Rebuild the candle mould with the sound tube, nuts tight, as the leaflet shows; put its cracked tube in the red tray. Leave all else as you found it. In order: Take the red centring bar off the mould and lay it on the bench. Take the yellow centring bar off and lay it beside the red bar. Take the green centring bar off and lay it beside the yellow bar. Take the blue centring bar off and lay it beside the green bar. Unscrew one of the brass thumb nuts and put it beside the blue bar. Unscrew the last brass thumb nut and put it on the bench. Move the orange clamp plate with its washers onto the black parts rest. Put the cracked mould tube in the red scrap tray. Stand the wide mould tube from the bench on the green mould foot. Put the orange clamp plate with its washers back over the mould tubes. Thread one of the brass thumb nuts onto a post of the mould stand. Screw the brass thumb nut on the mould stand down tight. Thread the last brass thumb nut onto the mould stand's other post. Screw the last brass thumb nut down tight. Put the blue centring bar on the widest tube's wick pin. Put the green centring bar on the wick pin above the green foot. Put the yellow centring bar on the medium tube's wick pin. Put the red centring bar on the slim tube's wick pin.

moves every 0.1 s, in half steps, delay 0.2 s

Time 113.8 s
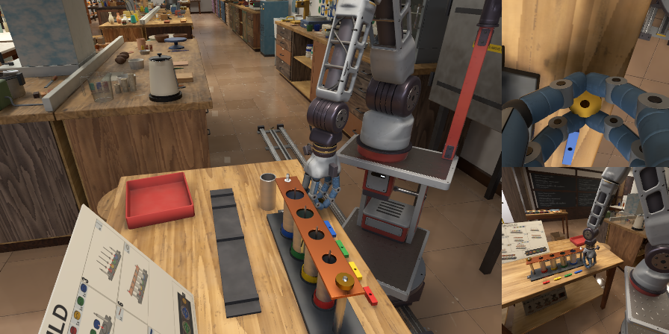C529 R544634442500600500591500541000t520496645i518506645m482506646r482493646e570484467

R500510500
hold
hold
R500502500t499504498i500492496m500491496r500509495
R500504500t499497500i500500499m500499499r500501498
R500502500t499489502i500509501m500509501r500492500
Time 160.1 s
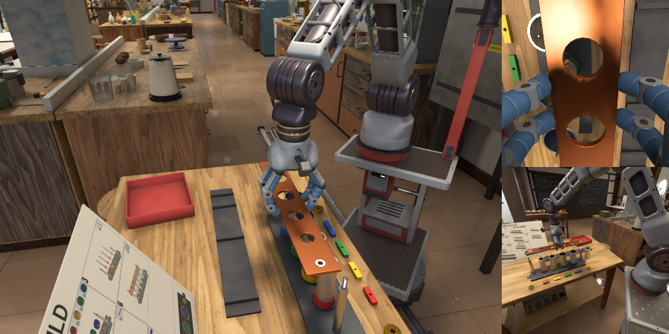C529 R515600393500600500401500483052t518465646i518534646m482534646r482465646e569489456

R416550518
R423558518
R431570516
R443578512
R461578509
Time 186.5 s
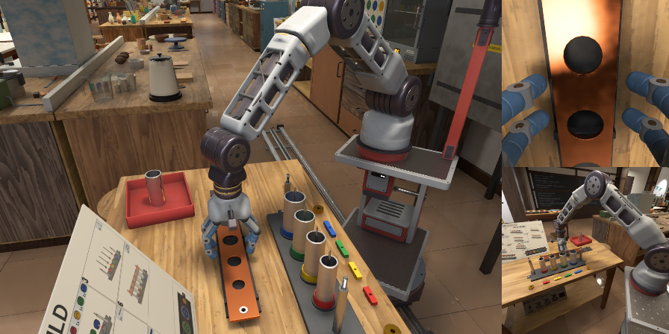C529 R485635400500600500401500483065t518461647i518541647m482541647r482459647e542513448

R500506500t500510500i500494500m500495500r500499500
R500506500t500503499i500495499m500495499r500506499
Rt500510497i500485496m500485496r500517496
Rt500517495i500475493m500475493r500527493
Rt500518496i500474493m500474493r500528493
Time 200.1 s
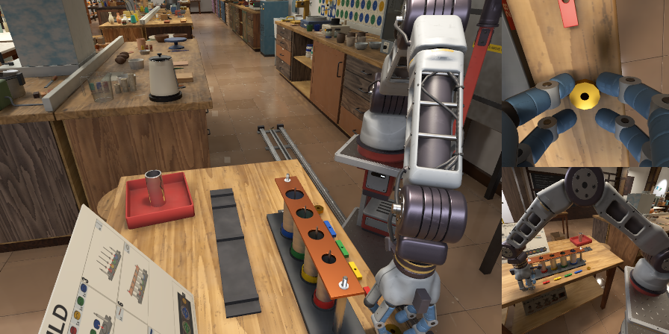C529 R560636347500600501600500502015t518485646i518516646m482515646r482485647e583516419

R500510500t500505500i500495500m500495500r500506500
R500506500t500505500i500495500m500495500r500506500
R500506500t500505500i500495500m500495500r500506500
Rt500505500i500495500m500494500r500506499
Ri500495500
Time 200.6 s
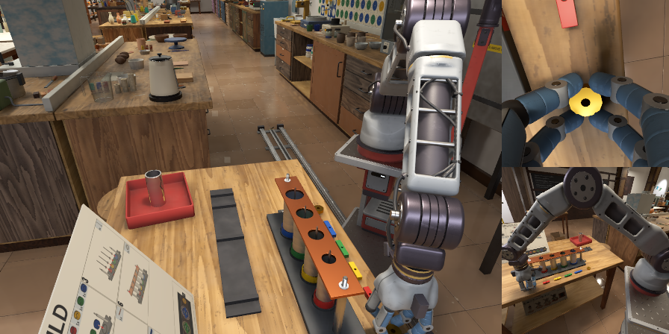C529 R560639347500600501600500502003t518491647i518511647m482510647r482491647e583518418

Rt500502499i500497499m500497499
Rt500507497i500491496m500490496r500511496
Rt500511495i500486493m500485493r500516493
R502494501t499512494i500483492m500482491r500519491
R500484500
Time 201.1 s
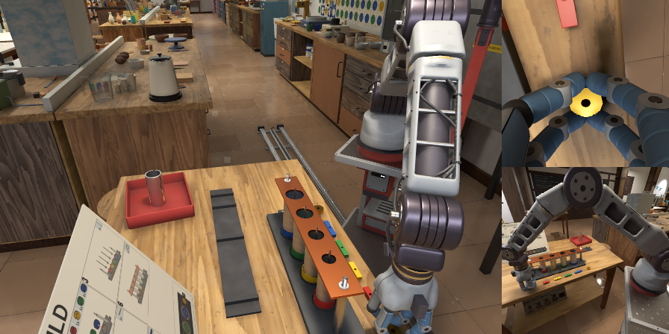C529 R560639347500600501600500502000t519495647i518507646m482507647r482494647e583518418

R500468500498492499500i500485493r500516492
R498454499498482499500m500488494
R494432499500472500500
R488418500500462500500
R480408502500454500500
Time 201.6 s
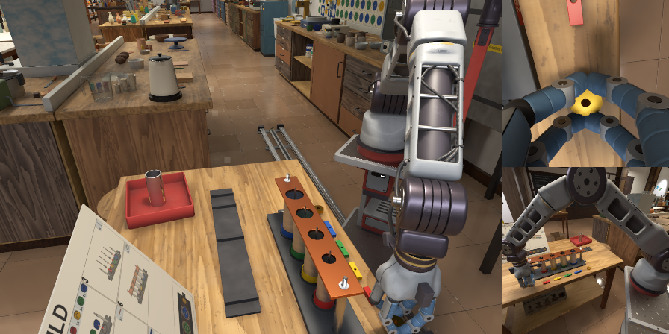C529 R560631347500600500599500511000t520497646i518507646m482503645r482497646e583514421

R471408501500450500500
R460416501500450500500
R447424502500450500500
R435436502500452500500
R429446501500456500500
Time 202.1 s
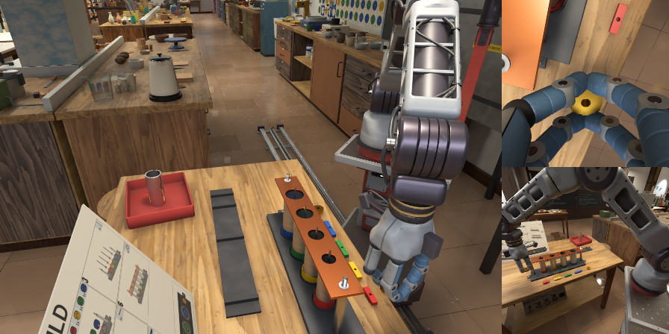C529 R552608347500600500586500552000t520497646i518507646m482503645r482497646e582506428

R433466501502464501500
R447484502502472501500
R467504501500482500500
R482516498500488500500
R494514499
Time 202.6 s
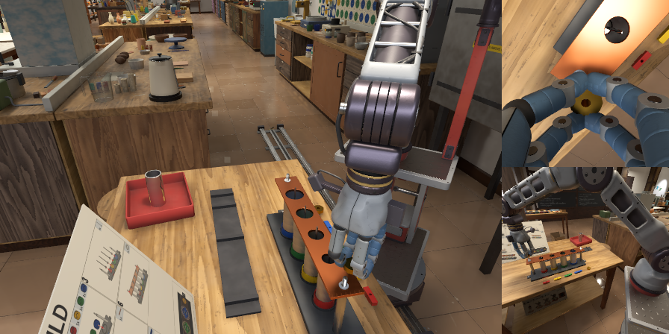C529 R536598348500600500563500577000t520497646i518507646m482502645r482497646e575507430

hold
hold
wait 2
R500502500
R500506500
R500510500
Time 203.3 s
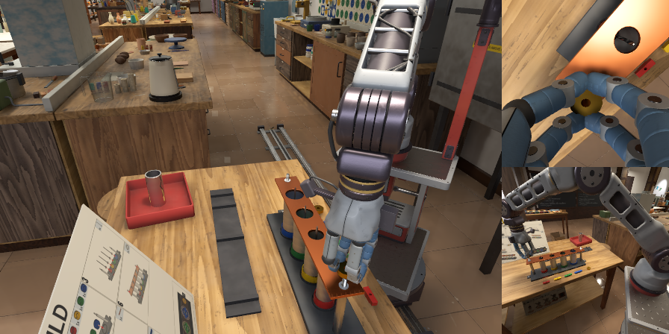C529 R535600348500600500561500580000t520497646i518507646m482503645r482497646e574508429

R500510500
R500510500
R500510500
R500512500
R500512500
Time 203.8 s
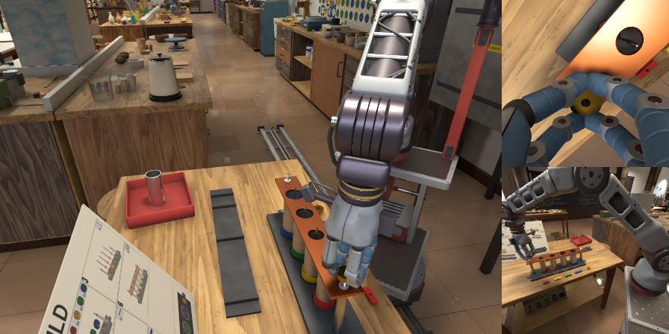C529 R535603348500600500561500580000t520497646i518507646m482503645r482497646e573509429

R500512500
R500510500
R500506500
R500500500
hold
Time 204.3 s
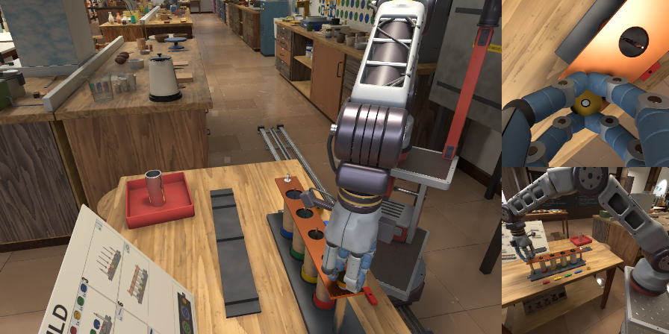C529 R535605348500600500561500580000t520497646i518507646m482503645r482497646e573510428

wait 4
R499500502500520500500
R499500502500544500500
R499500502500574500500
R497500501500602500500
R497500501500616500500
R499500502500618500500
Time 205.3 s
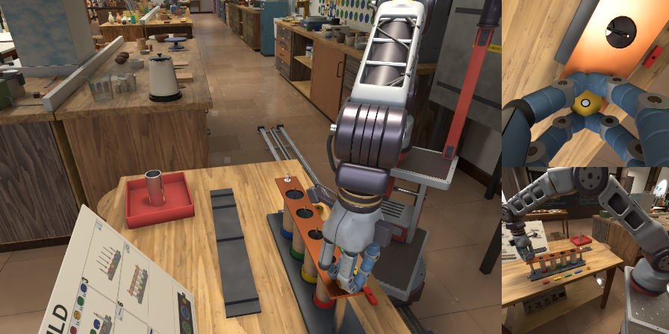C529 R535605348500600500582500557000t520496646i518507646m482503645r482497646e573510428

R499500502500618500500
R499500502500618500500
R499500502500618500500
R499500502502618501500
R499500502502618501500
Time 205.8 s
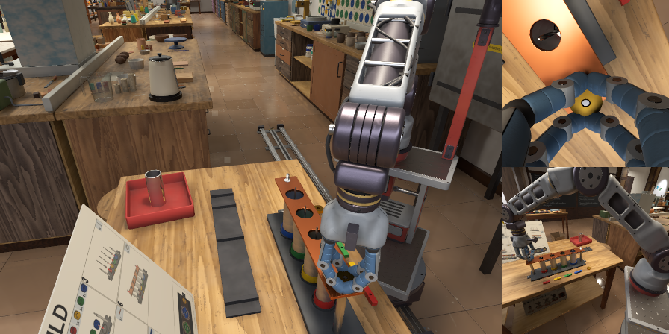C529 R534605348500600500589500455000t520496646i518507646m482503645r482497646e573510428

R499500502500618500500
R501500503500618500500
R501500503500618500500
R501500503500618500500
R499500502500618500500
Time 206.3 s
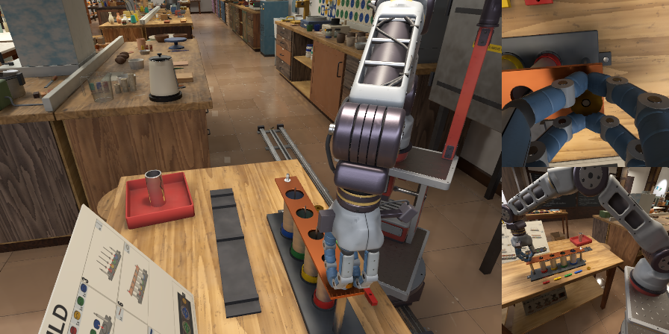C529 R534605348500600500501500400000t520497646i518507646m482503645r482497646e573509428

R499500502500618500500
R502500501500618500500
R502500501500618500500
R500500500502618501500
R500500500502618501500
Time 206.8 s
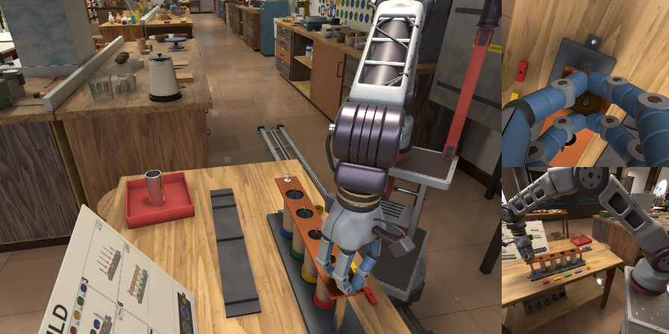C529 R535605348500600500411500453000t520496646i518507646m482503645r482497646e573509429

R500500500500618500500
R500500500500618500500
R500500500500618500500
R500500500500618500500
R500500500500618500500
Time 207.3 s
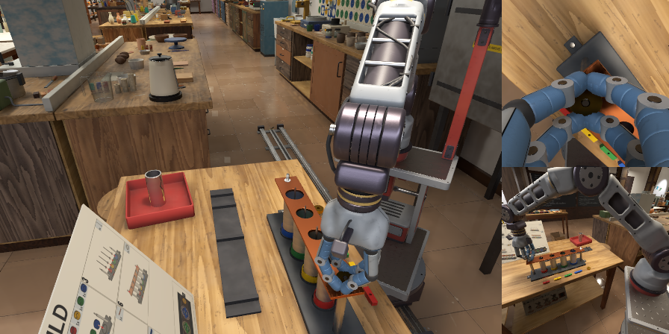C529 R535605348500600500418500557000t520496646i518507646m482503645r482497646e573509428

R500500500502618501500
R500500500502610501500
R500500500500570500500
R500500500500526500500
hold
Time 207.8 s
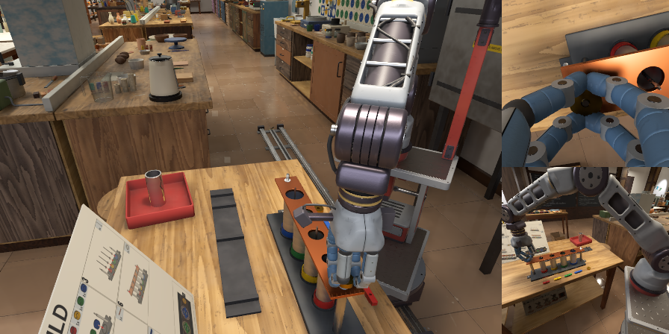C529 R535605348500600500518500598000t520496646i518507646m482503645r482497646e573509428

hold
R499500502500496500500r500514493
R499500502500490500500t499505497i500490495m500494496r500508495
R499500502500478500500t499496500i500500499m500504500r500497499
R497500501500462500500t499490501i500507500m500511501r500490500
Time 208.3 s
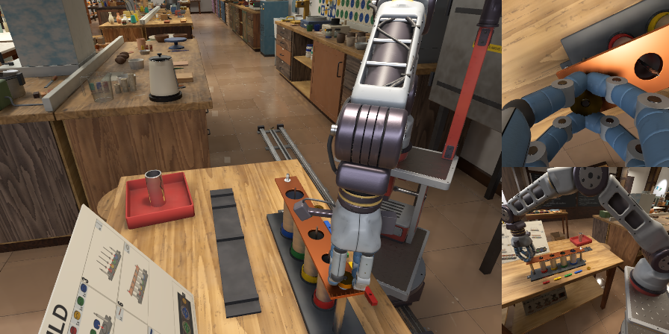C529 R535605348500600500521500598000t520496646i518507646m482503645r482497646e573509428

R497500501500430500500t499490501i500508501m500512502r500490501
R497500501500400500500t499491501i500508501m500512502r500490501
R499500502500386500500t499494500i500504500m500509501
R500500500500384500500t499499500i500501500m500503501r500499500
R501500498501382498500t500502500i500499500m500499500
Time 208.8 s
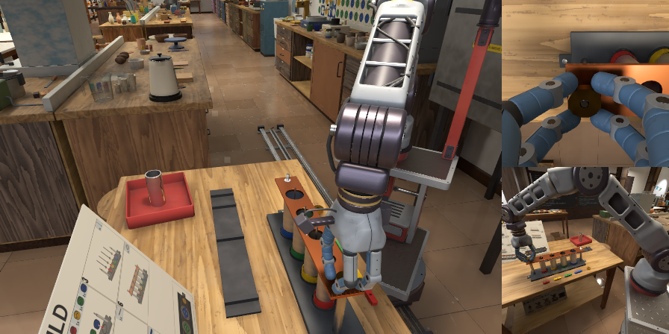C529 R534605348500600500471500596013t519485647i518514647m482514646r482486647e573509428

R501500498501382498500m500497500
R500500500498382499500r500501500
R500500500498382499500
R500500500500382500500
R500500500500382500500
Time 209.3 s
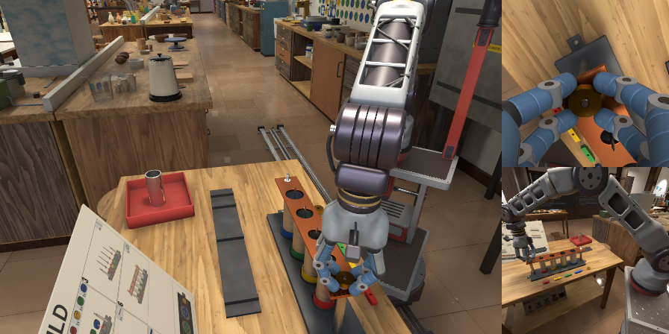C529 R535605348500600500402500518013t518485647i518515647m482515647r482485647e573509428

R500498500500382500500
R500500500500382500500
R500500500500382500500
R500500500501382498500
R500500500501382498500
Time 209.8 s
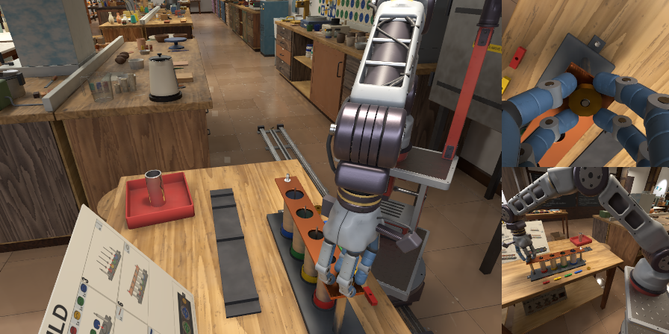C529 R535605348500600500439500421013t519486647i518515647m482514647r482485647e573509428

R500500500500382500500
R500500500498382499500
R500500500500382500500
R500500500500382500500
R500500500500382500500
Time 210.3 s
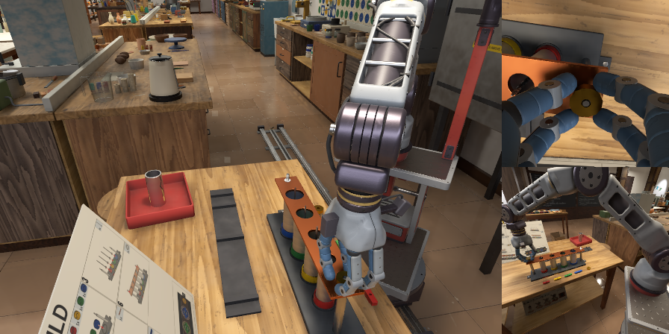C529 R535605348500600500543500409013t519486647i518515647m482514647r482485647e573509428

R500500500500384500500
R500500500500384500500
R500500500500382500500
R500500500500382500500
R500500500500382500500
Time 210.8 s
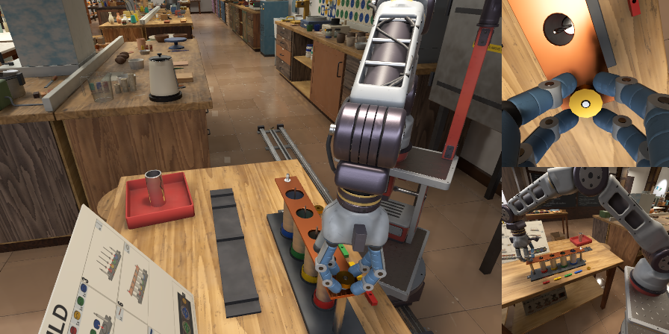C529 R535605348500600500600500496013t519486647i518515647m482514647r482485647e573509428

R500500500500390500500
R500500500500430500500
R500500500500474500500
hold
hold
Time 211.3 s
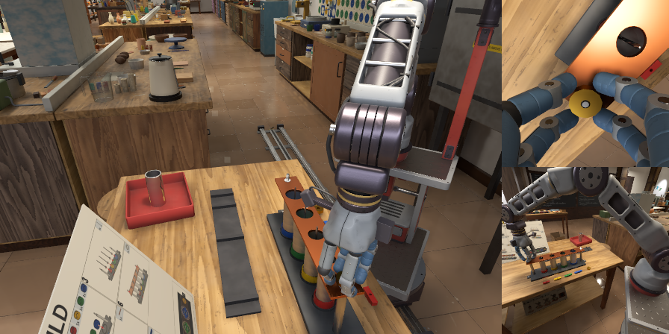C529 R535605348500600500562500579013t519486647i518515647m482514647r482485647e573509428

R500500500500504500500t500502500i500498500m500498500r500502500
R500500500500510500500t500505500i500495500m500495500r500505500
R500500500500522500500t500505500i500495500m500495500r500505500
R500500500500538500500t500505500i500495500m500499500r500505500
R500500500500570500500t500506500i500495500r500501500
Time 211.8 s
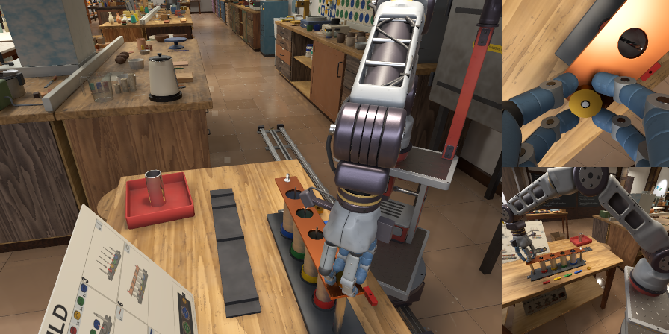C529 R535605348500600500563500578009t519488647i518513647m482513647r482487647e573509428

R500500500500600500500i500495500
R500500500500614500500t500503498i500496498m500494498r500505498
R500500500500618500500t500507497i500490496m500487496r500511496
R500500500500618500500t500511494i500485492m500482493r500517493
R500500500500618500500i500484493m500484493r500516493
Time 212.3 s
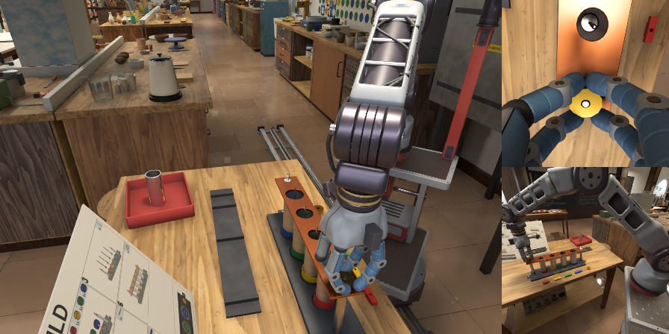C529 R535605348500600500598500519000t519493647i518508647m482512647r482491647e573509428

R500500500500618500500
R500500500500618500500t499510495i500485493
R500500500500618500500
R500500500500618500500
R500500500500618500500
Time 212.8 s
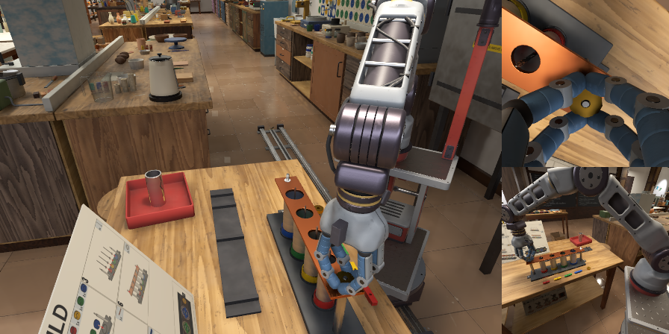C529 R535605348500600500562500421000t519494646i518506646m482507646r482494646e573509428

R500500500500618500500
R499500502500618500500
R499500502500618500500
R500500500500620500500
R500500500500620500500
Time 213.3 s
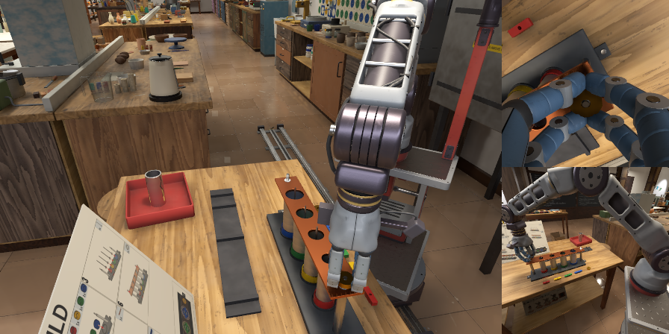C529 R535605348500600500458500409000t519494646i518506646m482507646r482494646e573509428

R500500500500618500500
R499500502500618500500
R499500502500618500500
R499498502500618500500
R499500502500618500500
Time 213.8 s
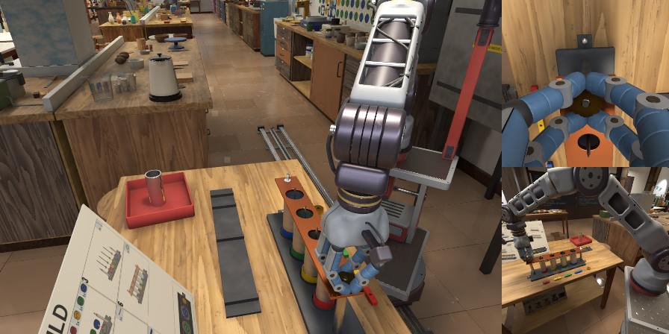C529 R535606348500600500400500496000t519494646i518506646m482507646r482494646e573509428

R500500500500618500500
R500498500503618499500
R500498500503618499500
R499500502500618500500
R499500502499610502500
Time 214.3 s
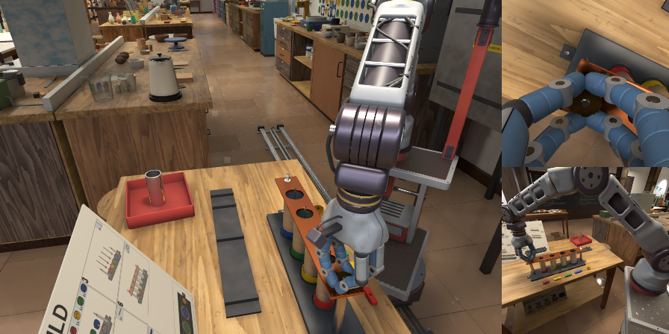C529 R535606348500600500451500587000t519494646i518506646m482506646r482495646e573510428

R499498502500570500500
R500498500500526500500
hold
hold
R499498502500496500500i500486493
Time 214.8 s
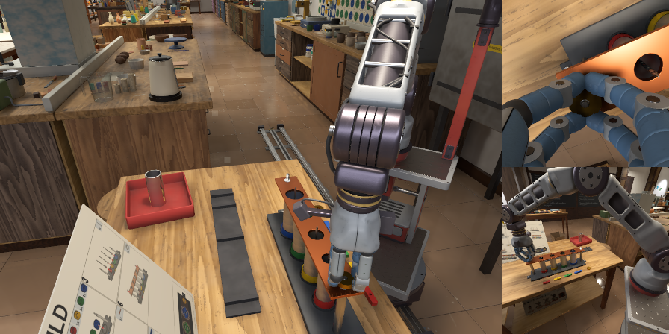C529 R535606348500600500523500597000t519494646i518506646m482506646r482495646e573509428

R499498502500490500500t499506497i500491495m500492496r500508496
R499500502500478500500t499498499i500501498m500502499r500498499
R500500500500462500500t499492500i500507500m500508501r500492500
R500498500500430500500t499491501i500508501m500509502r500492501
R500498500500400500500t499492501i500508501m500509502r500492501
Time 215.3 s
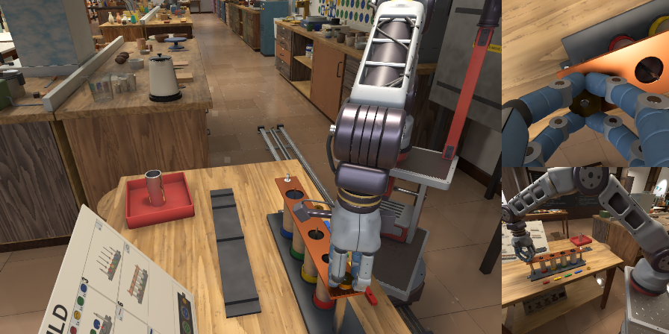C529 R535606348500600500515500599000t519493646i518507646m482506645r482493646e573509428

R500500500500386500500t500495501i500504501m500506501
R500502500500382500500t500499500i500501500m500502500r500499500
R500500500500382500500t500501500m500499500
R500500500500382500500t500502500i500499500
R500500500500382500500r500501500
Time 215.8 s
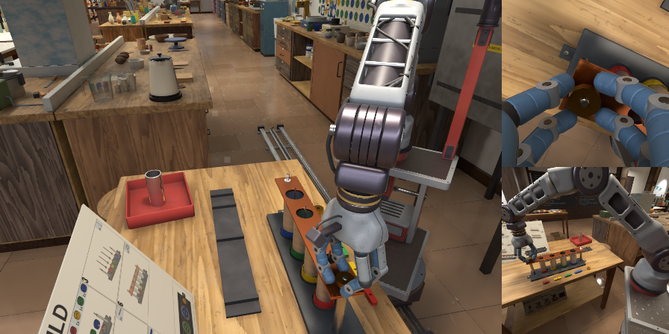C529 R535606348500600500434500575016t518483647i518515647m482516647r482484647e573509428

R500500500500382500500
R500500500500382500500
R500500500500382500500
R500500500501382498500
R500500500501382498500
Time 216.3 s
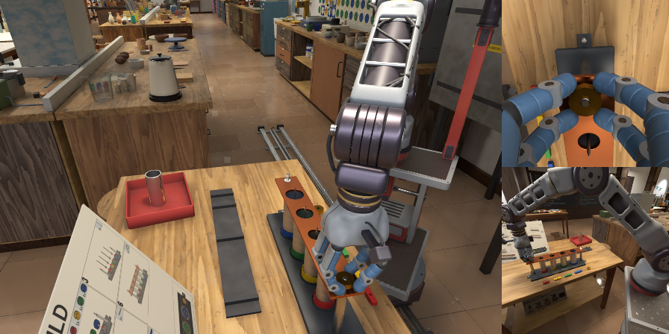C529 R535605348500600500403500475013t518485647i518515647m482515647r482485647e573509428

R500500500500382500500
R500500500500382500500
R500500500500382500500
R500502500500382500500
R500500500498382499500
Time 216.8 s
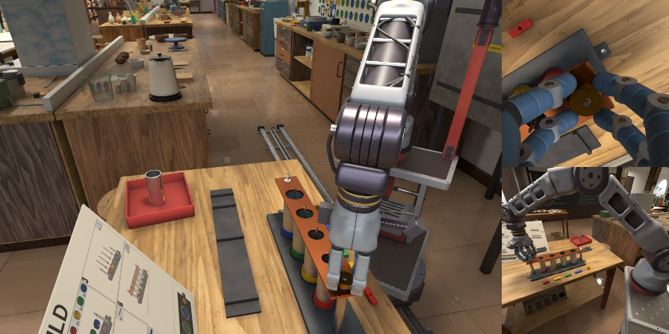C529 R535605348500600500478500402013t518485647i518515647m482515647r482485647e573509428

R500500500501382498500
R500498500500382500500
R500500500500382500500
R500500500500382500500
R500502500500382500500
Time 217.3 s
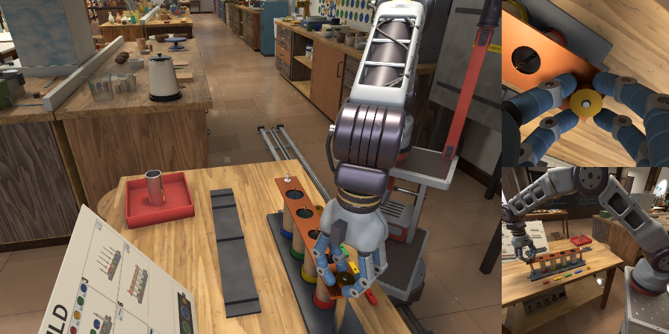C529 R535605348500600500577500436013t518485647i518515647m482515647r482485647e573509428

R500500500500382500500
R500500500500382500500
R500500500500382500500
R500500500500390500500
R500500500500432500500
